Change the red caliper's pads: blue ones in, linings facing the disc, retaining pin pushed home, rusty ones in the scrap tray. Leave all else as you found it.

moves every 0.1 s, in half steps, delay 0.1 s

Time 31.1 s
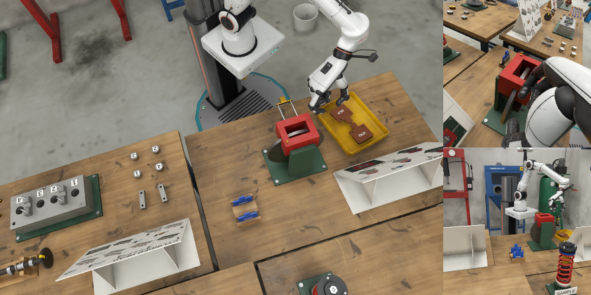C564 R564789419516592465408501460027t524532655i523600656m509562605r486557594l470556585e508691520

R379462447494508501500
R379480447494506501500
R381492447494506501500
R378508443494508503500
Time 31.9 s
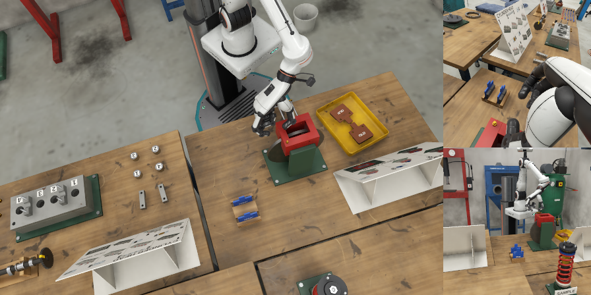C564 R511786394515590459405501468027t524532655i523600656m509562605r486557594l470556585e491688520

R404570435492508501500
R412582436492508501500
R422586437492506501500
R432596440492506501500
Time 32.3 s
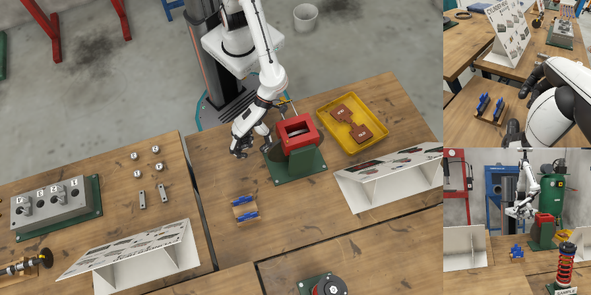C564 R490802379514588455404501472027t524532655i523600656m509562605r486557594l470556585e491693505

R441600443492508501500
R451602450492508501500
R464594463492506501500
R478576476494504501500
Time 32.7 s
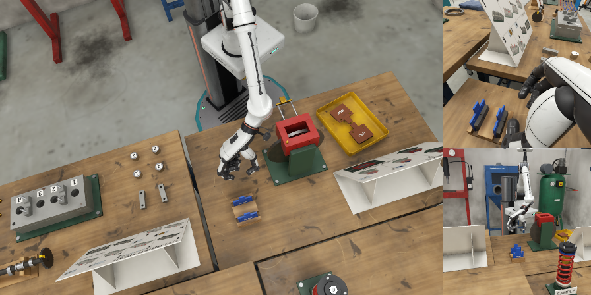C564 R479821369513586451403501476027t524532655i523600656m509562605r486557594l470556585e491701490

R489548487
R496522496498502500500
R500508502498502500500
hold
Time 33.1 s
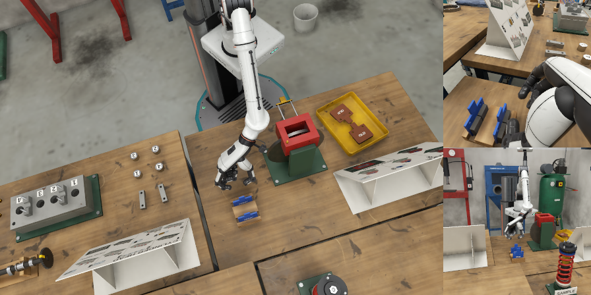C564 R476833365512585449403500478027t524532655i523600656m509562605r486557594l470556585e490707482

hold
hold
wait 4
R503504494t500507500i500495500
R507510483
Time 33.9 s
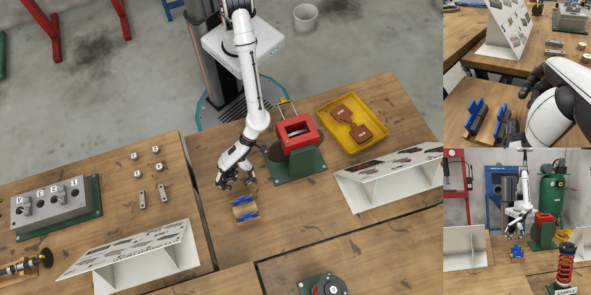C564 R476833365512585449402500478027t524533655i523600656m509562605r486557594l470556585e491708481

R509520471i500495500
R511526463t500503500i500495500
R509528467i500495500
R506524477i501495500
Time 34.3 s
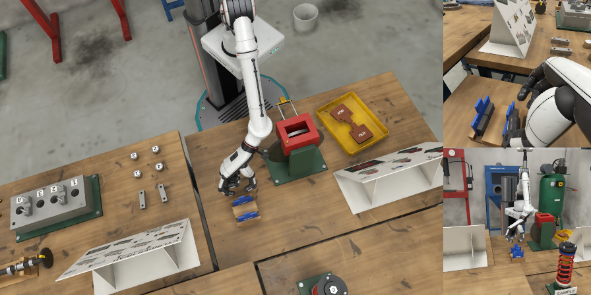C564 R478838358512585449402500478017t524539655i524595657m509562605r486557594l470556585e492713476

R503516490t501502500i501495500
R502510498t501503500i501494500
Rt500503500i500494500
Rt500503500i500494500
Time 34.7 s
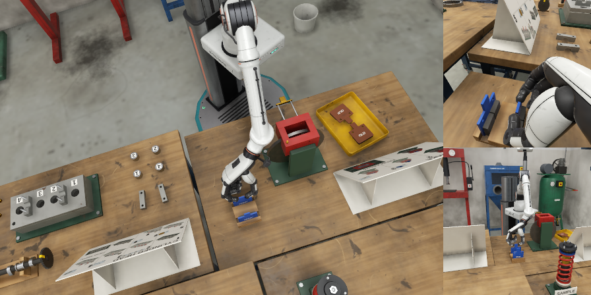C564 R479842355511585449402500478012t525542655i525588657m509562605r486557594l470556585e493717472

Rt500503500i500500499
R500498502t500501499i501497498
Rt501506497i502491496m500500497r500501497l500500497
Rt501511495i502486494m500500495r500500496l500500496
Rt501514494i502485493r500500496l501500496
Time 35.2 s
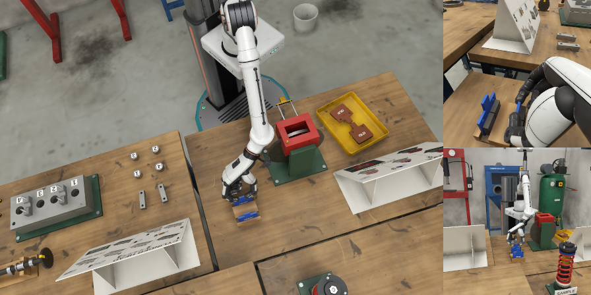C564 R479842355512585449402500478007t525544654i526584656m509562602r486557591l470556582e493717472

Rt501515494i502485493m500500495r500500496l501501496
Ri503485493m500500496r500500496
Rt502515494m500500496r500500496l501501497
Rm500500496r499501496l500501497
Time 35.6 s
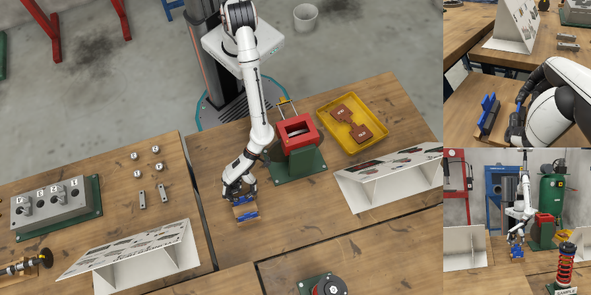C564 R479842355511585449402500478007t524545654i525584657m509562597r486557587l470557578e493717472

R498496504m500500496r499501496l500501497
Rm500500496r500501496l500501497
Rm500501496r500501497l500501497
R500496502
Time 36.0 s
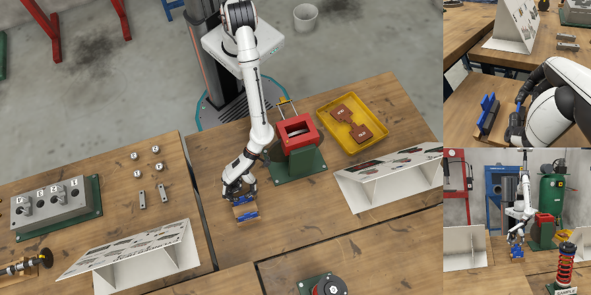C564 R478842355511585449402500478007t524545654i526584657m509562591r486558582l469558574e492717472

Rm500502498r499502498l500501498
R500492502
R500482502
R500462502r500502499
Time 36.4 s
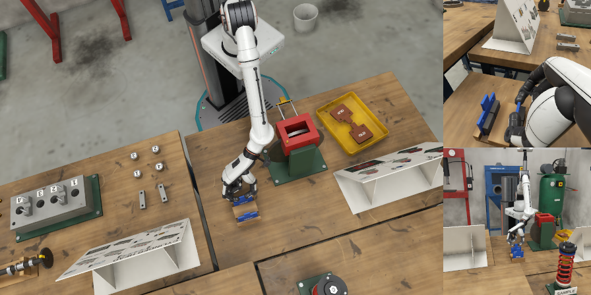C564 R479841355511585449402500478008t524545654i526584657m509564589r486560580l469559572e492716473

R500438504
R505414510
R511398515
R520386524500500500500
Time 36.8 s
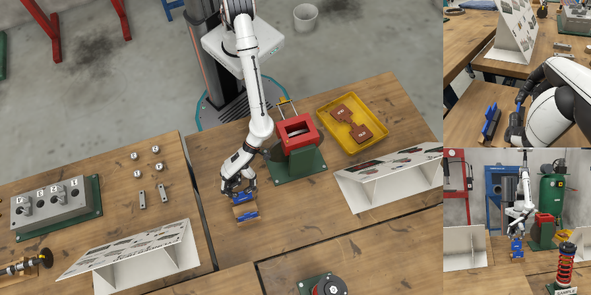C564 R480824356511585448402500478008t524545654i526584657m509564589r486561579l469559572e492708481

R529382535
R536380545500500500500
R541378550
R543384552500500498500
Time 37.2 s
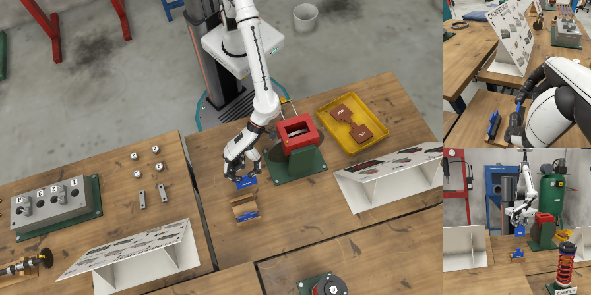C564 R487799365511584447402499479008t524545654i526584657m509564589r486561579l469559572e492696498

R545386554
R549388558
R558394561500500500500
R568410562
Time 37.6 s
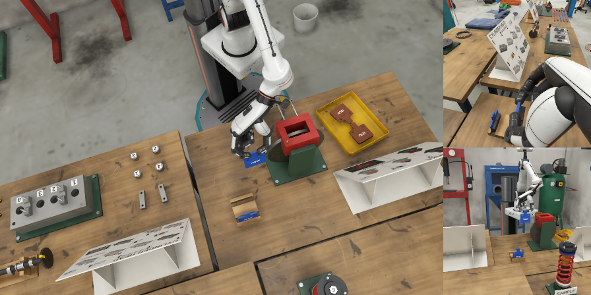C564 R497778375512584446402500479008t524545654i526584657m509564589r486561579l469559572e492690511

R580426565500498498500
R592450566
R603476567500500498500
R604502563498500498500
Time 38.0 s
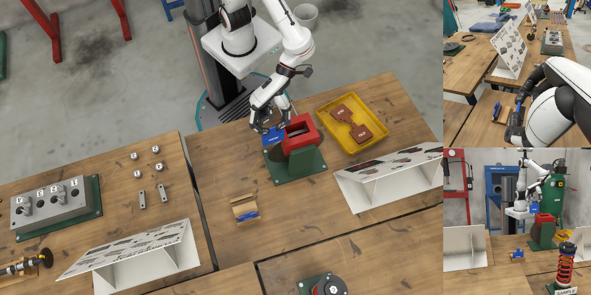C564 R518764390512583445402500479008t524545654i526584657m509564589r486561579l469559572e492687524

R599520555
R578528541
R553524525
R529516513
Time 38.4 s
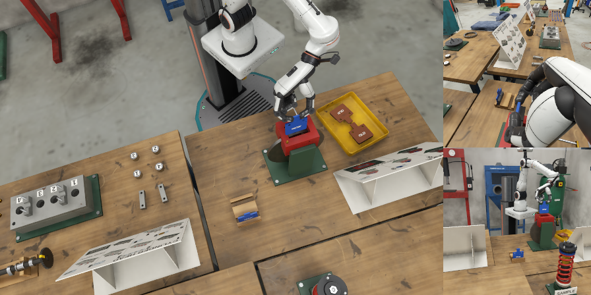C564 R535769399512582444402499479008t524545654i526584657m509564589r486561579l469559572e497688523

hold
hold
R496498502
hold
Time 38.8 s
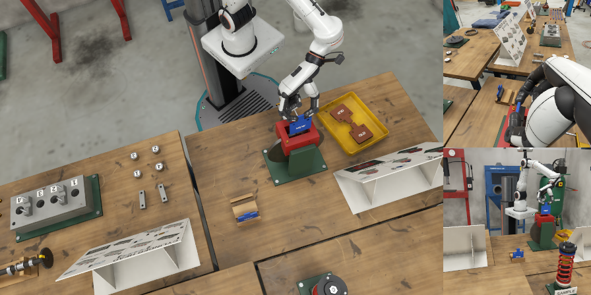C564 R537770400512582444402500479008t524545654i526584657m509564589r486561579l469559572e497688523

R498502502
R496510500500502500500
R496522498500504500500
R499532494
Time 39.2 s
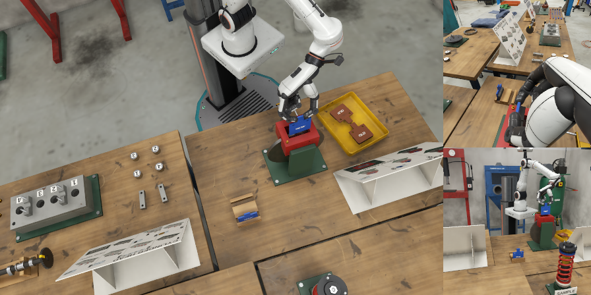C564 R536773400511582444402500480008t524545654i526584657m509564589r486561579l469559572e498689522

R501534492
R501534490502500500500
R501534492
R500538496504500502500
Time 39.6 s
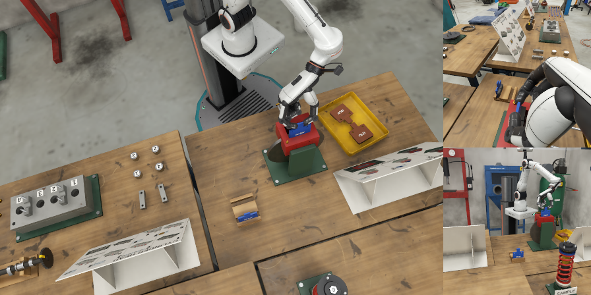C564 R537780398511583445402500480008t524545654i526584657m509564589r486561579l469559572e500690519

R498544500504500502500
R498544502504500502500
R498538504504500502500
R498524502
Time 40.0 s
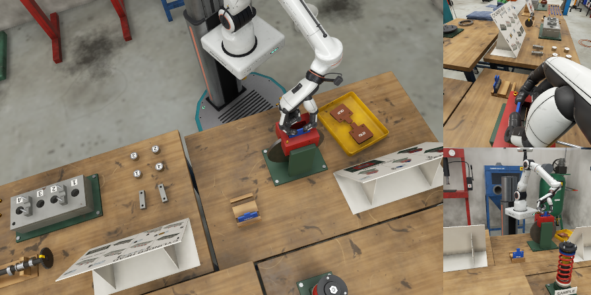C564 R537791397510585448402499481008t524545654i526584657m509564589r486561579l469559572e504692513

R498510502502500500500t503515494
hold
hold
Rt501508497i501492497
R498496502t499500500i500499500
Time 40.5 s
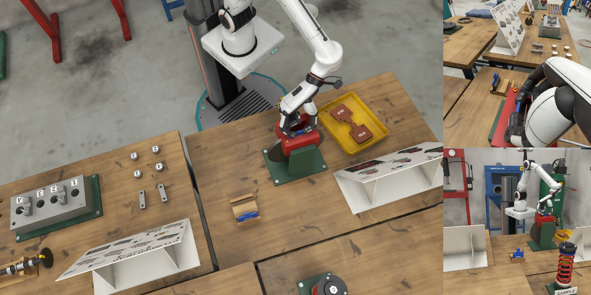C564 R537793397509585449402499481008t525545655i526584657m509564589r486561579l469559572e505692513

Rt500499500i500501500
R498494502t500498500i500502500
Rt500498499i500502499
R498494502t500498499i500502499
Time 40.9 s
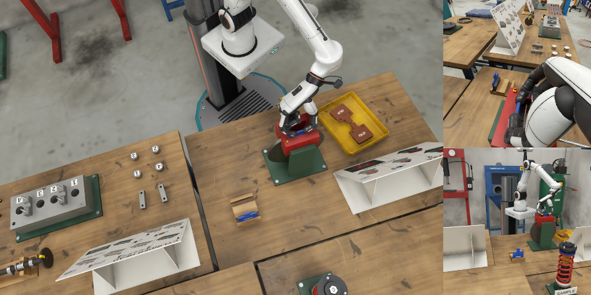C564 R537792398510585449402499481012t524542655i525587657m509564589r486561579l469559572e505692513

R498488500t500493500i499510499m500498506r500498505l501498505
R496478498502500500500t499489502i498513499m500499508l500498505
R489470487510500503500t499492501i498511500m500500508r500497509l501497508
R481466472518500504500t500497500i499505500m500500508r500499506l500499505
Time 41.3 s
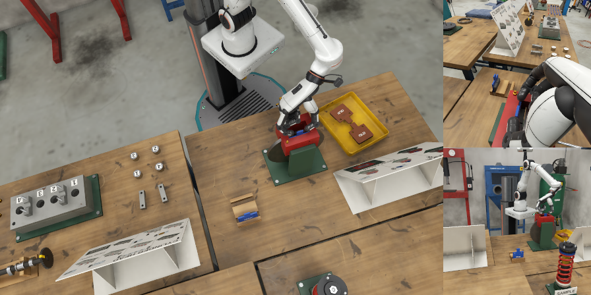C564 R536789397509586450402499481025t524533655i524598656m509563596r486559584l469557576e504692514

R467476449525500506500m500499507r500500505l500500504
R453490428529500507500t500501499m500499506r500500503l500500502
R440510413531498507500r500500503l501500502
R433526404529498507500l501500502
